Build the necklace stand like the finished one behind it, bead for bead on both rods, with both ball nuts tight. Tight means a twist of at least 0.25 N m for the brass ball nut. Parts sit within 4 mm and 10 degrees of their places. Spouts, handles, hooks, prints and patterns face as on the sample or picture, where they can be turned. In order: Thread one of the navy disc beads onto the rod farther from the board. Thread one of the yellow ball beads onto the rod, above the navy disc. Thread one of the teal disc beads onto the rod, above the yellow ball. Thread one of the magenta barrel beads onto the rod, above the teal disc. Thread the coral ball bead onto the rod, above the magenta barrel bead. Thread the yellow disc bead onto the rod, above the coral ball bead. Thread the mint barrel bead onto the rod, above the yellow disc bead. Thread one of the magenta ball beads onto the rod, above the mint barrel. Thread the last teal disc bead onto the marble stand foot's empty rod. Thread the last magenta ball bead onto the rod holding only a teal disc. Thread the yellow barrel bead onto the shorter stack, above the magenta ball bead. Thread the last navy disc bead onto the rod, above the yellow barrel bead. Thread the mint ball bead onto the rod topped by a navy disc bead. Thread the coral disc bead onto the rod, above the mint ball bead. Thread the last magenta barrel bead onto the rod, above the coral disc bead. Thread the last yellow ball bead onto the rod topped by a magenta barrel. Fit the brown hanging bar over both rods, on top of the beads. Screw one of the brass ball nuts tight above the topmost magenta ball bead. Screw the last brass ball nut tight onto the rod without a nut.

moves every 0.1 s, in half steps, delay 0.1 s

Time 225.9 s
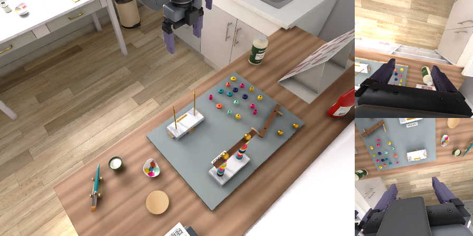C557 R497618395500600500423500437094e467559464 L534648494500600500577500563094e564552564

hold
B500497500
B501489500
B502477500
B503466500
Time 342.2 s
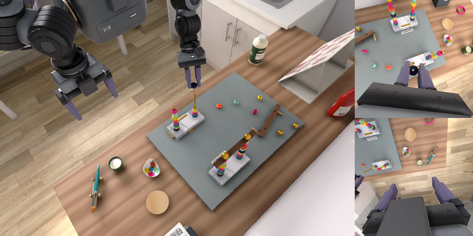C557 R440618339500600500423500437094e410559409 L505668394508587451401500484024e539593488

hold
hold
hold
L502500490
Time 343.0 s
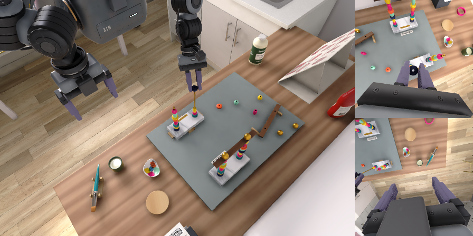C557 R440618339500600500423500437094e410559409 L506669390508587451401500484024e539594486

L501506494
L503510499
L502518501
L500532500
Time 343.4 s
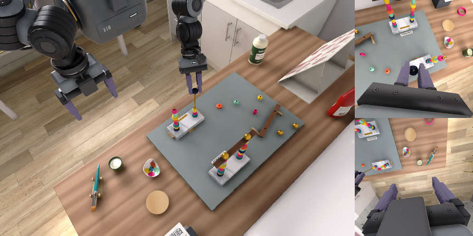C557 R440618339500600500423500437094e410559409 L506671389508587451401500484024e538595485

L500548500e504518491
L500570500e506530487
L500588500e508548482
L500584500e507546483
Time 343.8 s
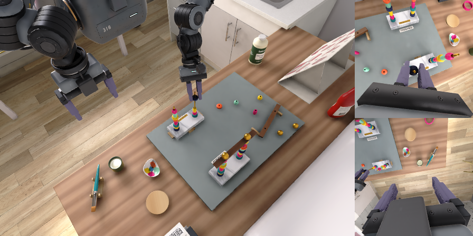C557 R440618339500600500423500437094e410559409 L506684389508587451401500484024e539599482

L500568500500500500515
L500542500
L499522502
L500508500
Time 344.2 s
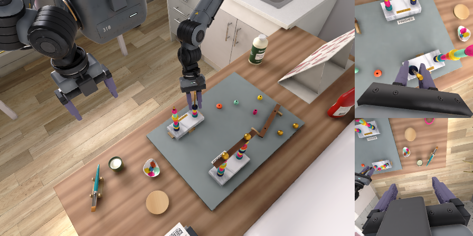C557 R440618339500600500423500437094e410559409 L506696389508587451401500484036e540608479

hold
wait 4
L498498504
L499496508
L498488521
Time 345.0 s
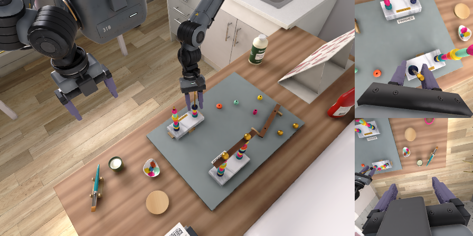C557 R440618339500600500423500437094e410559409 L506697389508587451401500484039e540608479

L496480535500500500495
L505478548500498500500
L522482551500496500500
L548500536500492500500
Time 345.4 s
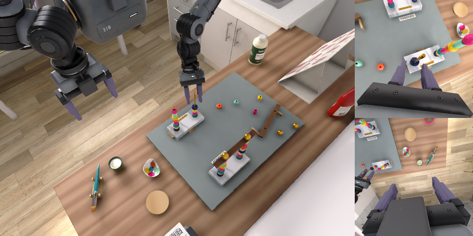C557 R440618339500600500423500437094e410559409 L506693397509587451401500483039e543606485

L572518520500488500500e522512544
L586526513500488500500e519516541
L594530514500486500500e519518541
L597530513500486500500
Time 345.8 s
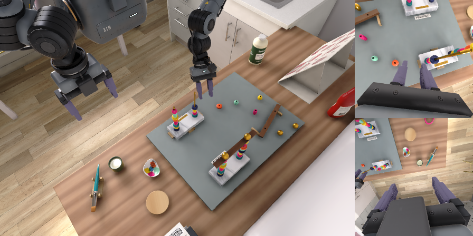C557 R440618339500600500423500437094e410559409 L520696402512587451403500476034e548608495

L597530513500486500500
L593530512500486500500
L587528511500486500500
L572522509500488500500
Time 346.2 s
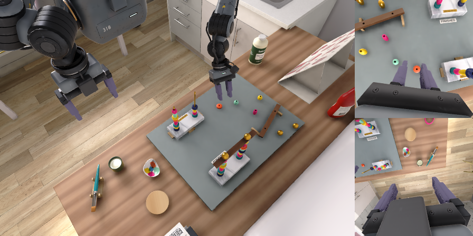C557 R440618339500600500423500437094e410559409 L541703405517587453406500466034e551613503

L553518508500492500500
L533514505
L516514503500498500500
L504514500
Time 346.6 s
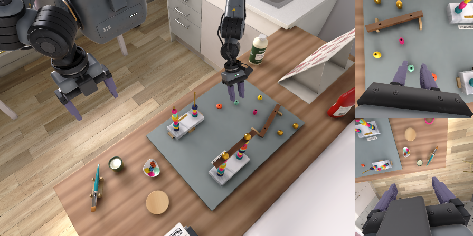C557 R440618339500600500423500437094e410559409 L554707407520587454408500460034e553616506

L499510497
L498504499
hold
L500500500
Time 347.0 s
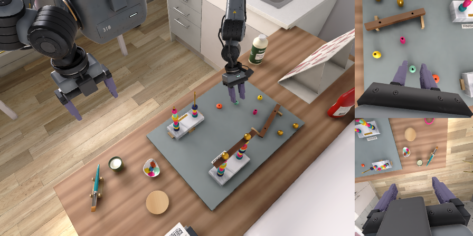C557 R440618339500600500423500437094e410559409 L554709407520587455409500459034e553617505

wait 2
L500504500e498494495
L500510500
L502522501
L502532501501500498482
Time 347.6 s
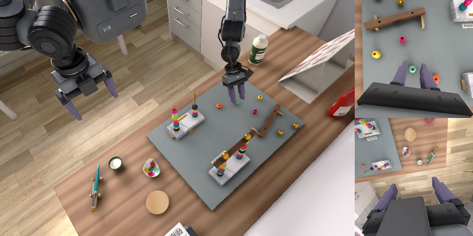C557 R440618339500600500423500437094e410559409 L554710407520587454409500459034e552617505

L499530502
L497522501
L500512500
hold
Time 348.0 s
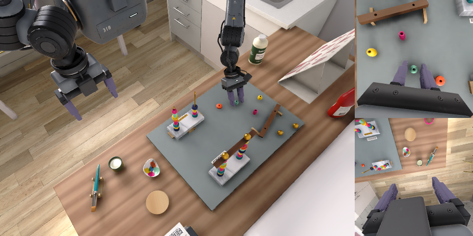C557 R440618339500600500423500437094e410559409 L554716407521587455409501459034e553620503

hold
hold
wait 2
L500496500
L500488500
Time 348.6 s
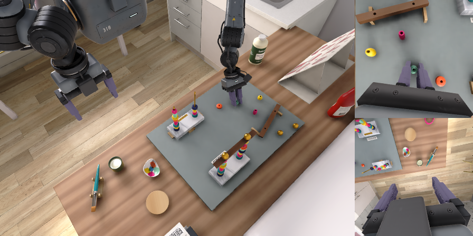C557 R440618339500600500423500437094e410559409 L554716407521587455409501459019e553620503

L498466499
L494446498
L476430494500504500500
L455420489500506500500
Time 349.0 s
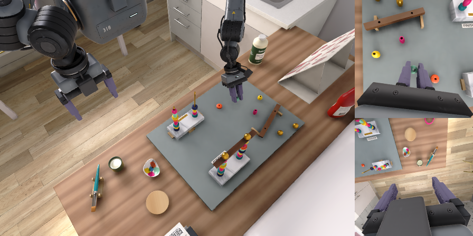C557 R440618339500600500423500437094e410559409 L553708407521587454409501460019e552617505

L435420483500510500500e488452488
L426424479500512500500e485452480
L423426478500512500500e482456475
L424428478502512501500e481456474
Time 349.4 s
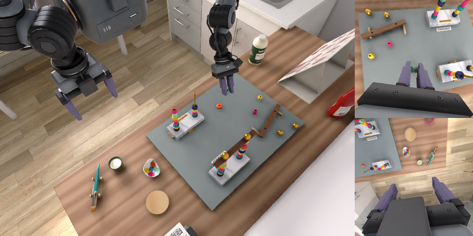C557 R440618339500600500423500437094e410559409 L539690403517586452406501467019e550607503

L422426479502512501500e479456473
L422428479500512500500e475456472
L418434478500512500500
L419444476500512500500
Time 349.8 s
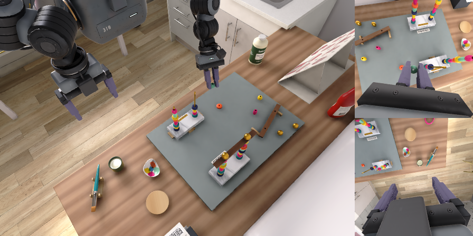C557 R440618339500600500423500437094e410559409 L521674398513586451403501476019e545598497

L426464479500510500500
L439484485501510503500
L461496490
L483504495500504500500
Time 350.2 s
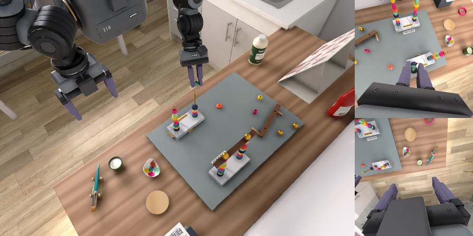C557 R440618339500600500423500437094e410559409 L506667394508587451401500483019e540592490

L494506498
L500506500
L500504500
L500504500
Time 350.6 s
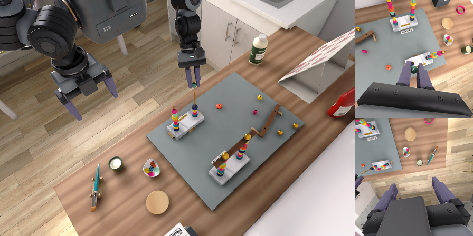C557 R440618339500600500423500437094e410559409 L505668394508587451401500484019e539593488

hold
hold
hold
L501500492
L503500484
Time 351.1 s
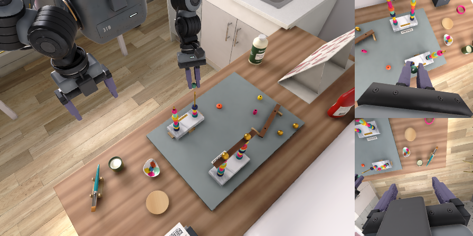C557 R440618339500600500423500437094e410559409 L505669394508587451401500484019e539593488

L503502482
L504502485
L502504490
L501506494
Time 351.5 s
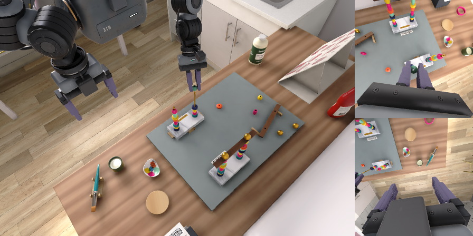C557 R440618339500600500423500437094e410559409 L506669390508587451401500484019e538593486

L501512498
L500518500e499502497
L500528500
L500540500
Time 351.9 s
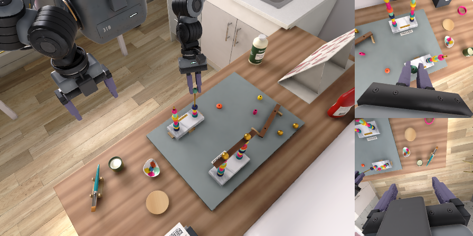C557 R440618339500600500423500437094e410559409 L506672390508587451401500484019e538594485

L500564500
L500582500
L500576500
L499560502500500500515
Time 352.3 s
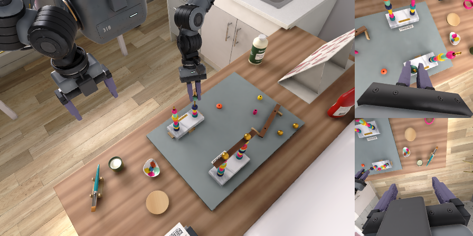C557 R440618339500600500423500437094e410559409 L506685389508587451401500484019e540601482

L499538502
L500520500
L500508500
hold
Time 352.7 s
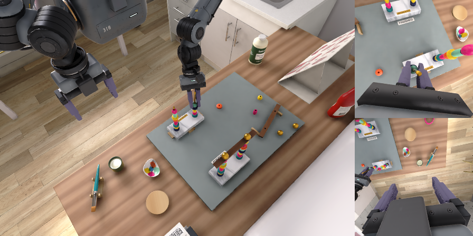C557 R440618339500600500423500437094e410559409 L506694390508587451401500484019e540607480

hold
hold
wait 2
L499496502
L498494510e501490507
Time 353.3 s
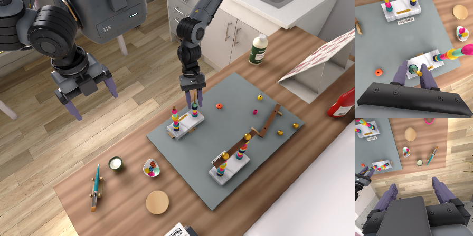C557 R440618339500600500423500437094e410559409 L506695390508587451401500484034e540607480

L495486526e506482518
L498480540500498500505
L512484549500494500500
L529496545500492500500
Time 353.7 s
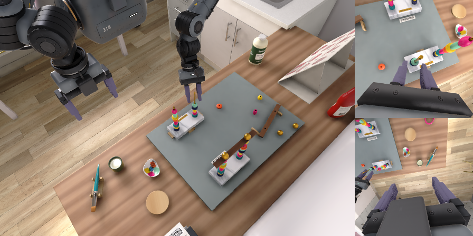C557 R440618339500600500423500437094e410559409 L506691396509587451401500483034e542604484

L555520530500486500500
L576542515500482500500
L587552509500480500500
L588550507500478500500e516526524
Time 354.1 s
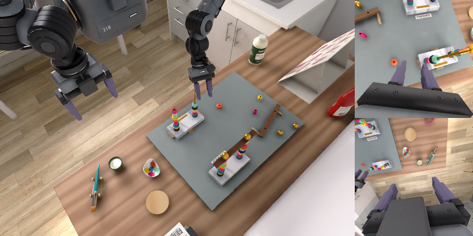C557 R440618339500600500423500437094e410559409 L519697402514587452404500472039e547607492

L577544507500482500500
L560536506500486500500
L538528503500490500500
L519520502
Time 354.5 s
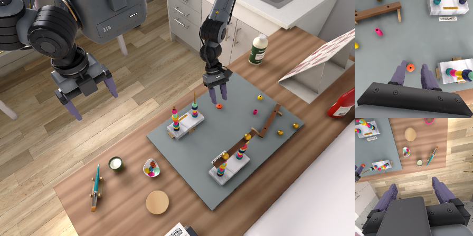C557 R440618339500600500423500437094e410559409 L534706404520587454408500460039e549613496

L504514500
L502510501
L500506500
hold
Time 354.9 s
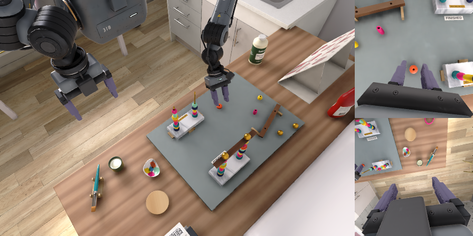C557 R440618339500600500423500437094e410559409 L536709404520587454409500459039e550615496

L498500499
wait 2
L500502500
L498506499
L497516497
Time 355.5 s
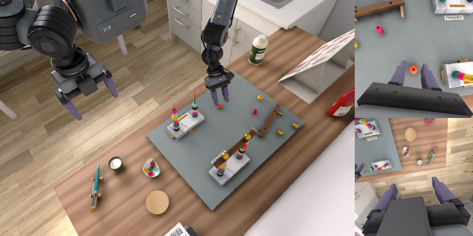C557 R440618339500600500423500437094e410559409 L536709404520587454409500459039e550615496

L497526497
L499530497
L501526498500500500483
L500518500
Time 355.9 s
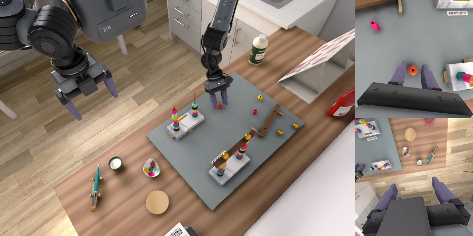C557 R440618339500600500423500437094e410559409 L535715403520587455409500459039e550618494

L500510500
hold
hold
hold
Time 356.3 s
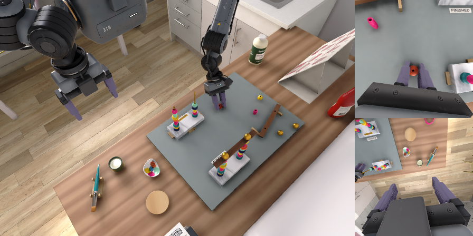C557 R440618339500600500423500437094e410559409 L535717403520587455409500459024e550620494

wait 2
L500496500
L500488500
L500468500
L496446500e498466506
